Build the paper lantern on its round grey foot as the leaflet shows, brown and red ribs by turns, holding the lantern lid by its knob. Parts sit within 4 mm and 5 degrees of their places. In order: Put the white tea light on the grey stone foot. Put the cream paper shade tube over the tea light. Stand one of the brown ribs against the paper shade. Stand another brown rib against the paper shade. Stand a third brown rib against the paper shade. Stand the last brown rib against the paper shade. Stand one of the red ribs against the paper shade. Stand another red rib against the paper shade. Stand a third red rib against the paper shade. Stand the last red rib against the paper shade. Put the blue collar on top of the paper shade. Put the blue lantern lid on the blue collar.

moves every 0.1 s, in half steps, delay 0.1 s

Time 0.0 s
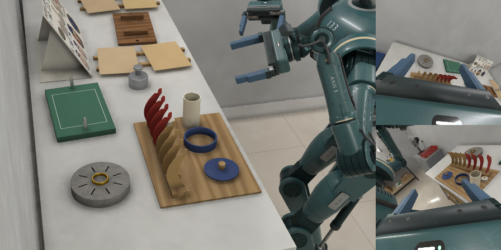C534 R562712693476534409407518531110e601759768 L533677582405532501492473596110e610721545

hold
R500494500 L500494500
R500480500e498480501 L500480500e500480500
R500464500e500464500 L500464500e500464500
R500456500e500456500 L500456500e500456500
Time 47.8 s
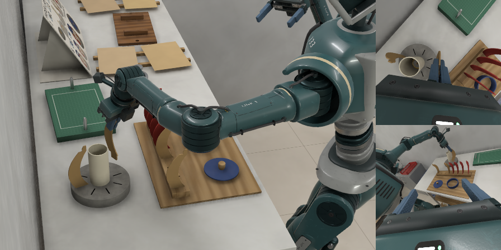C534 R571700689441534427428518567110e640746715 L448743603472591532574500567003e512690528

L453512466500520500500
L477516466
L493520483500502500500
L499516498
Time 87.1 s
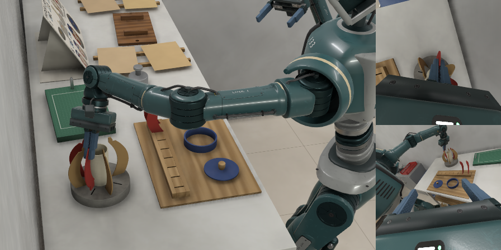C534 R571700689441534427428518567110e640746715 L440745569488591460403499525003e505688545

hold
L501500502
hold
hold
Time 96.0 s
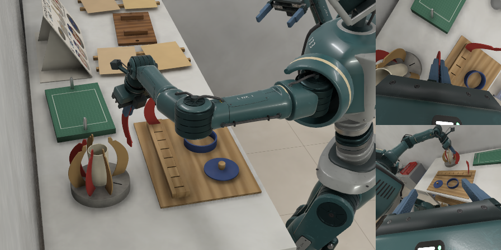C534 R571700689441534427428518567110e639746715 L459742618478590536585499553003e509687534

L461500440501576502500
L462502442501574502500
L466508447500566500500
L473512457500554500500
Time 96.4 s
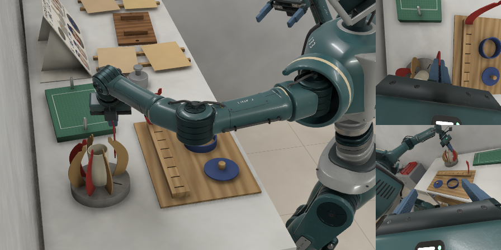C534 R571700689441534427428518567110e639746715 L451742605500590543600500501003e509690534

L485518476499530503500
L497518493499510503500
L499512498
hold
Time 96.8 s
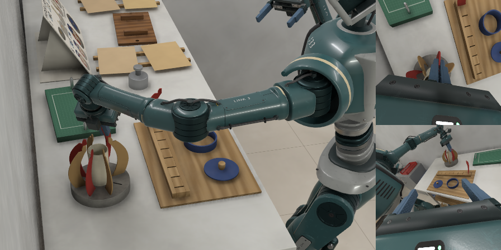C534 R571700689441534427428518567110e639746715 L447746599510590541597501475003e507692539

hold
hold
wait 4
L501504497
L500506496503500501500
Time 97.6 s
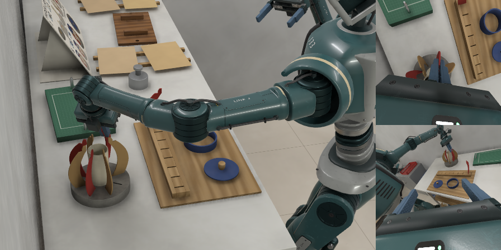C534 R571700689441534427428518567110e639746715 L447746599510591541597501475003e507693540

L501508497
L499510498
L500510500
L500510500
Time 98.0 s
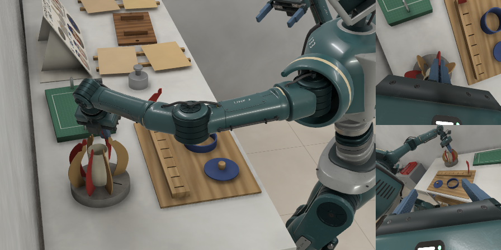C534 R571700689441534427428518567110e639746715 L447748598509590542597502475003e507694539

L500512500
L500512500
L500510500
L500508500
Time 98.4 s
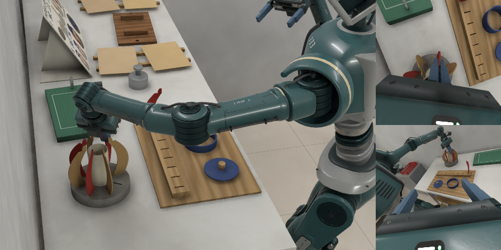C534 R571700689441534427428518567110e639746715 L447750598509590542597502475003e507695539

L500510500
L500510500
L498510501
L498508501
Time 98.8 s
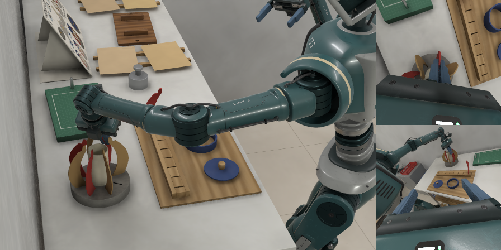C534 R571700689441534427428518567110e639746715 L447753598509590542597502475003e507695539

L500504500
hold
hold
L500504500500500500511
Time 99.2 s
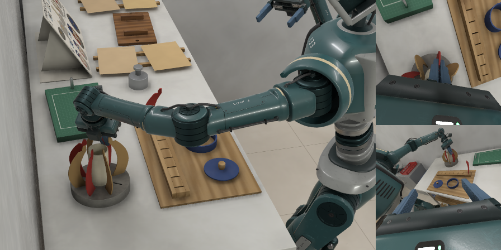C534 R571700689441534427428518567110e639746715 L447753598509590542597502475003e507696539

hold
hold
hold
hold
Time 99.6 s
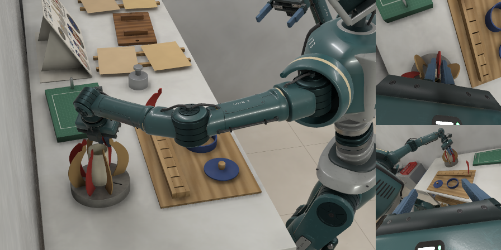C534 R571700689441534427428518567110e639746715 L447754598509590542597502475014e507696539

hold
L499488498
L498472494
L497450488
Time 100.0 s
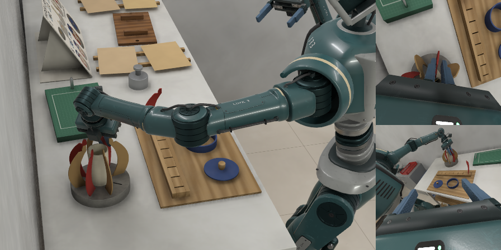C534 R571700689441534427428518567110e639746715 L447753598509590542597502475014e507696539

L499436487500498500500e504468485
L508438508498480501500
L521450534496458500500
L532474558493442499500
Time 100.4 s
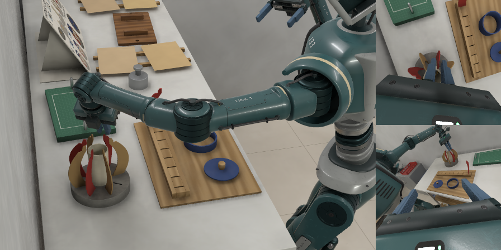C534 R571699689441534427428518567110e640746715 L447741597506590542598502482014e508690536

L538494573491432499500
L540502578493426499500
L540502578494426496500
L543504579494424496500
